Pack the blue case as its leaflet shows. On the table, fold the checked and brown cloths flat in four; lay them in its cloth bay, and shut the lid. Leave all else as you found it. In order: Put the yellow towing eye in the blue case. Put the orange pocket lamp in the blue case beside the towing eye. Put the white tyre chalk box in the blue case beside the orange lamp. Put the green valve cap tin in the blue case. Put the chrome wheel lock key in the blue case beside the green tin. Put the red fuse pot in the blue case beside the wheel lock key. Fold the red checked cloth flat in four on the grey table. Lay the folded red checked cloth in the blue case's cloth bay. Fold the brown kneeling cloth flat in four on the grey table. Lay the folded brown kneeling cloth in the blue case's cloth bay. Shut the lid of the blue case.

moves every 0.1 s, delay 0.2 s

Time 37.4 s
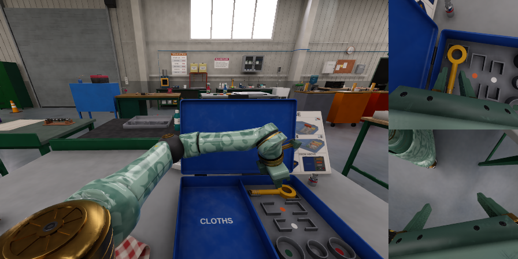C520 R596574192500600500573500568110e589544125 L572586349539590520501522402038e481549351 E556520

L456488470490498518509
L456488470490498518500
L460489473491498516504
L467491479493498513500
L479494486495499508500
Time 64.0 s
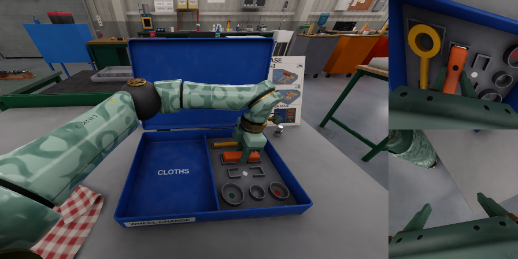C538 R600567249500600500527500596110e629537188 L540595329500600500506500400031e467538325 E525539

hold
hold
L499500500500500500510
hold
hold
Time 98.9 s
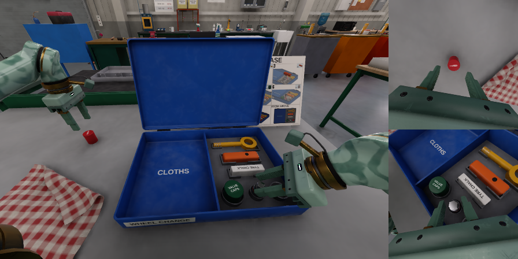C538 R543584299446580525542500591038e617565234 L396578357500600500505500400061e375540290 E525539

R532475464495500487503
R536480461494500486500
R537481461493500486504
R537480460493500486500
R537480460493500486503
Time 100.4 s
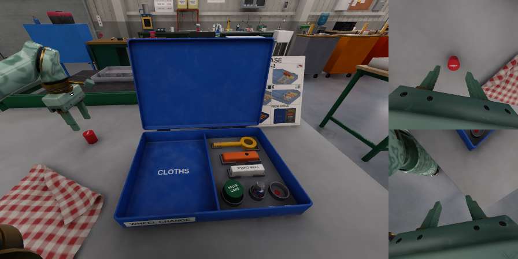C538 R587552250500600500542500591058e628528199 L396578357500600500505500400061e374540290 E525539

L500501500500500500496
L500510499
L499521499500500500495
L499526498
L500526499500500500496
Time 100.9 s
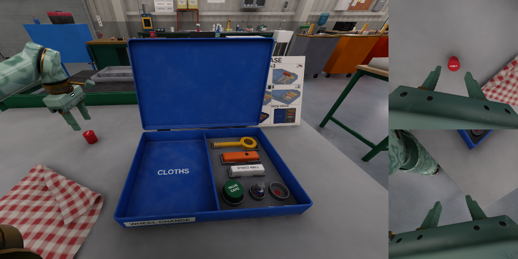C538 R587552250500600500542500591058e628528199 L396579358500600500505500400057e374540290 E525539

L500524499
L500521499
L500512499
L500504500
hold
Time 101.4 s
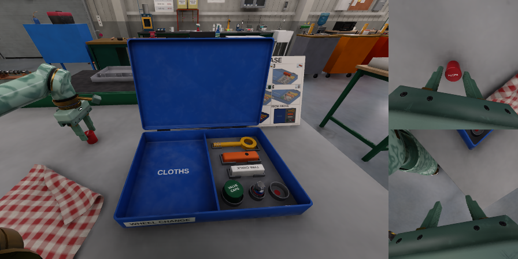C538 R587552250500600500542500591058e628528199 L396593357500600500505500400048e373542288 E525539

L500500499500500500496
hold
L499499499500500500496
hold
L500499500500500500496
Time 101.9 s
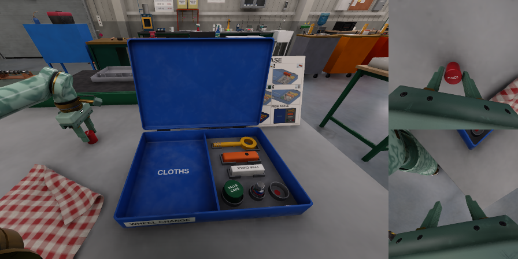C538 R587552250500600500542500591058e628528199 L396594357500600500505500400044e373542288 E525539

hold
L500500500500500500496
hold
L500500500500500500496
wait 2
L500487499
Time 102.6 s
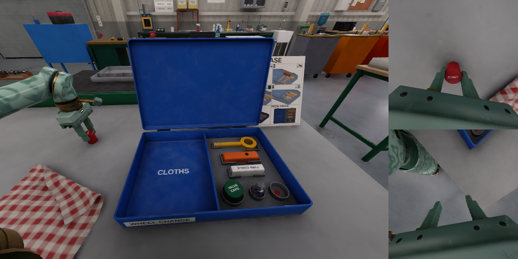C538 R587552250500600500542500591058e628528199 L396594357500600500505500400036e373542288 E525539

L500472499
L504458498
L511452496
L527462491
L543476486
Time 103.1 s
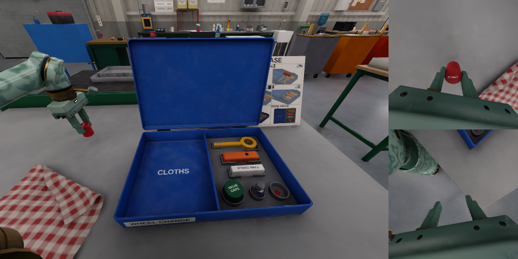C538 R587552250500600500542500591058e628528199 L397581357500600500505500400036e374541289 E525539

L552489482
L554496481
L555499481
L556500481
L556500481
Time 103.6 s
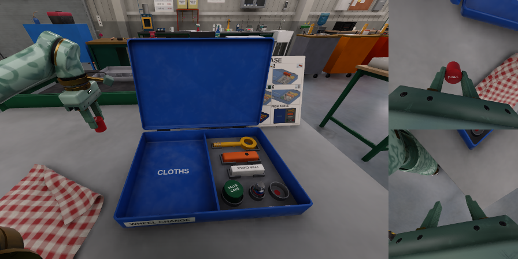C538 R587552250500600500542500591058e628528199 L419572349499600500505500400036e376539293 E525539

L556500480e516492522
L555500480
L555499481
L556500481
L556500481
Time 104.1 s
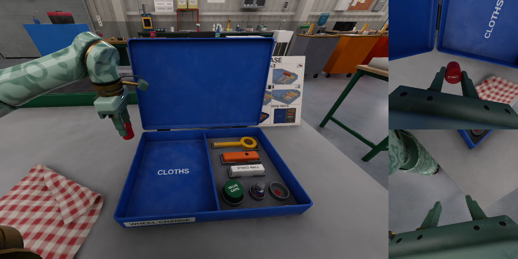C538 R587552250500600500542500591058e628528199 L450572338499600500505500400036e388535306 E525539

L556500481
L555500480
L556500480
L555500480
L556500481
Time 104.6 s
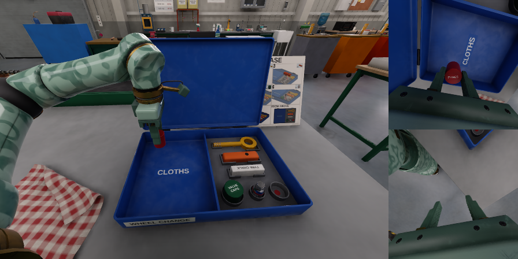C538 R587552250500600500542500591058e628528199 L479572328499600500505500400036e408534321 E525539

L556500481
L556500481
L555500481
L555500481
L555500480
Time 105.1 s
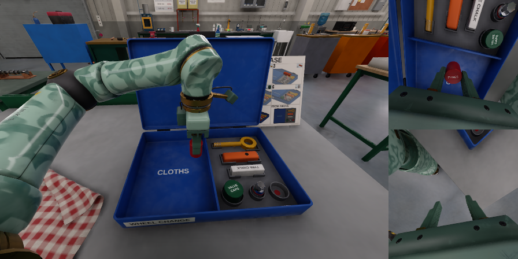C538 R587552250500600500542500591058e628528199 L507572318499600500505500400036e437533328 E525539

L556500480e557502495
L556500481
L555500481
L555500481
L555500481
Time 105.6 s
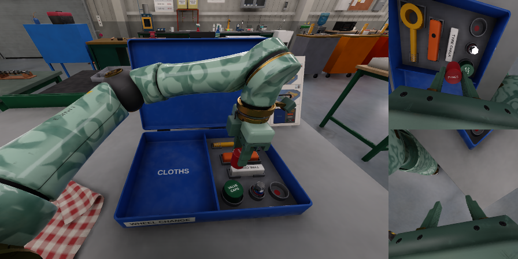C538 R587553250500600500542500591058e628528199 L535572308499600500505500400036e466532325 E525539

L553502482
L543512485
L530522489
L515528495e513522494
L505527498
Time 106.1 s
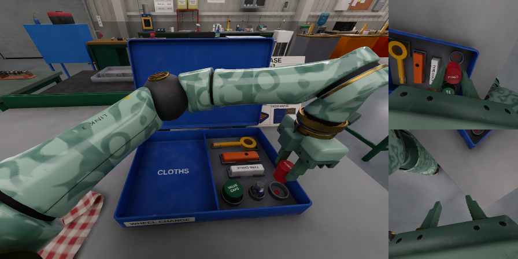C538 R587553250500600500542500591058e628528200 L557575300499600500505500400036e485531315 E525539

L501517499
hold
hold
hold
L499500500
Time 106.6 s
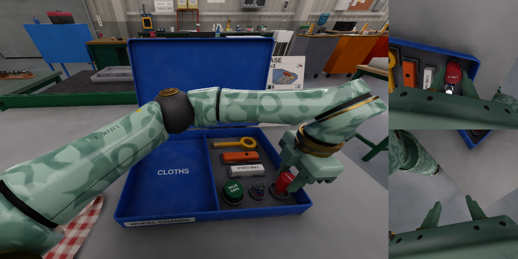C538 R587552250500600500542500591058e628528199 L560584299500600500505500400036e489538314 E525539

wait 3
L498505499
L496511499
L496516499
L498515500
L500510499
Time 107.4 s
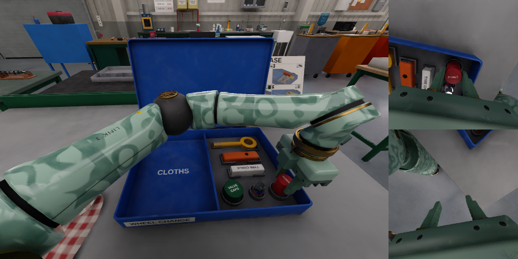C538 R587552250500600500542500591058e628528199 L558588299500600500505500400036e488541314 E525539

hold
hold
hold
L499500500500500500510
hold
hold
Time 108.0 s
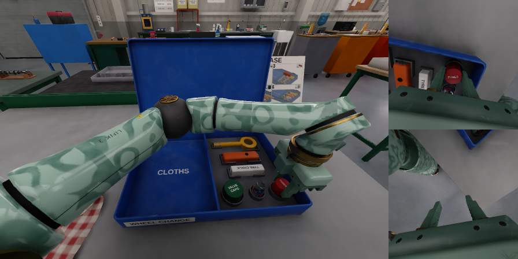C538 R587552250500600500542500591058e628528199 L559591299500600500505500400036e488543315 E525539

hold
L500493499
L500482499
L500468500500500500505
L499457500
L499456499500500500509
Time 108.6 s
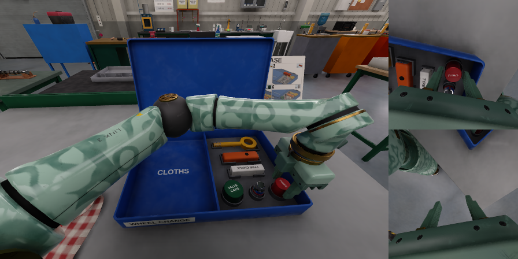C538 R587552250500600500542500591058e628528199 L558586299500600500505500400049e488538314 E525539

L500464499
L500477499
hold
L500497500
L500499500
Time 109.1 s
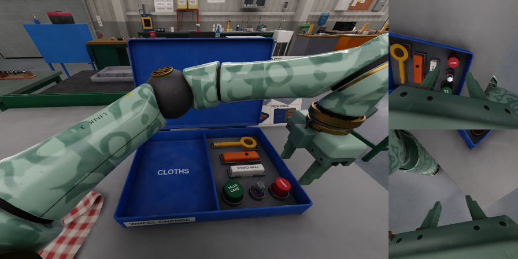C538 R587553250500600500542500591058e628528199 L558569299500600500505500400060e488527313 E525539

hold
R500498499 L499498499
R499493499e499493498 L499493499e498491498
R499487499e497485496 L499486499501500499500e496480494
R499480498501500499500e496478494 L499480499e495470491
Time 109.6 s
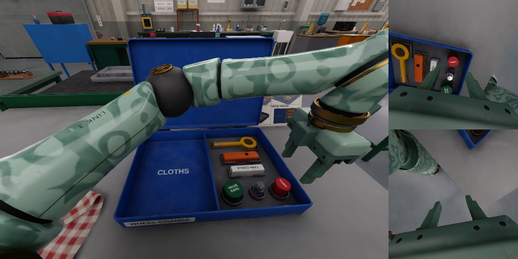C538 R587552250500600500542500591058e628528199 L558569299500600500505500400060e488527312 E525539

R499475498e495475494 L499475498e496466488
R499472499e495472495 L499472499e497464487
R499473500e495472495 L500472500e497466487
R499474499e495473495 L499474499e498469488
R500478499e496477495 L500478499e499474489
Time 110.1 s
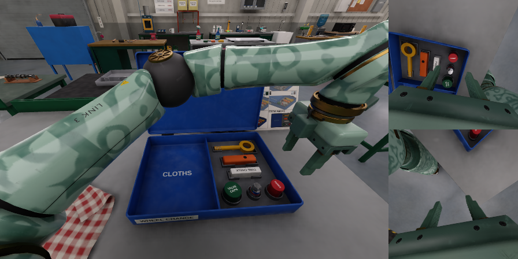C538 R589551255500600501542499591058e628525202 L561567304500600501505501400060e489521312 E525539

R500481500e496479495 L500481500e498477490
R500480500e496478496 L500480500e499477490
R499479499e496478496 L499480500e498477490
R499480499e497479496 L499480500e499478491
R500479500e496476496 L500479500e500476491
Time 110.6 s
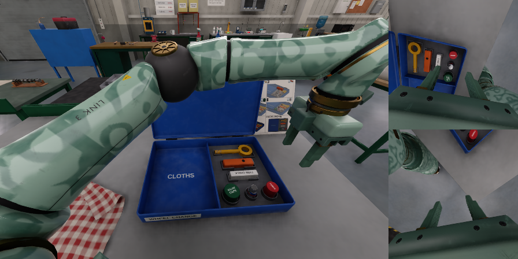C538 R592551260500600501542499591058e628524205 L563567309500600501505501400060e490518311 E525539

R500479500e496476496 L500478500e500475490
R500479500e496477496 L500479500e500476491
R499480500e497479497 L500480500e500478491
R499480500e497477497 L500480500e500478491
R500478501e496475497 L500478500e501476490
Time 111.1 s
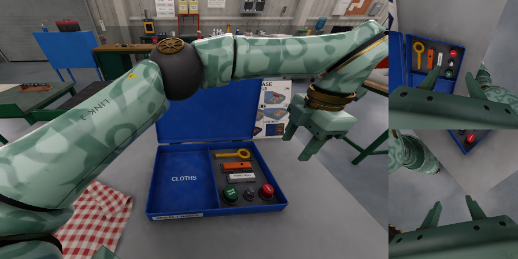C538 R594551264500600501542499591058e629524207 L565567313500600501505501400060e492519311 E525539

R500480500e497477497 L499480500e501478491
R500484500e498480497 L500485501e501480492
R500491501499500500500e498485498 L500491501e502485495
L500497500e500492497
Le499499500
